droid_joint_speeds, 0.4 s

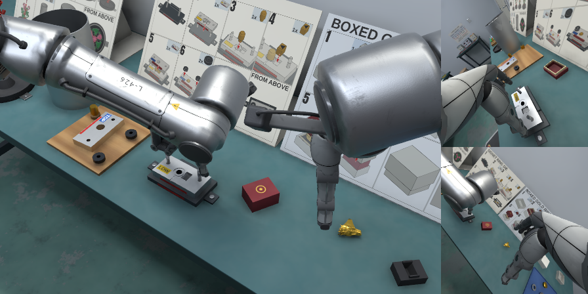R joints 7 100 44 111 -78 100 -151, 384 -411 282, 0 0 -100, 100 0 0, 104, tips 9 -10 133, 25 112 135, 7 113 135, -11 113 131. L joints 124 7 -97 81 111 -100 160, 566 -144 81, 4 0 -100, -34 -94 -2, 73, tips 9 10 133, 16 -112 134, 7 -48 85, -11 -43 77. Torso joints 549. Base. Camera -11 -396 688, 70 21 -69, 28 -96 -1

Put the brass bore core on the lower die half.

[0.00, 0.00, 0.00, 0.00, 0.00, 0.00, 0.00, 0.00, 0.000, 0.000, 0.000, 0.000, 0.000, 0.000, 0.000, 0.000, 0.000, 0.000, 0.000, 0.000, 0.01, 0.05, 0.01, 0.02, 0.00, -0.01, -0.02, 0.40, 0.003, -0.018, 0.002, 0.000, 0.027, 0.005, 0.000, 0.001, -0.011, 0.001, -0.001, -0.011, 0.000, 0.000, 0.000, 0.000]
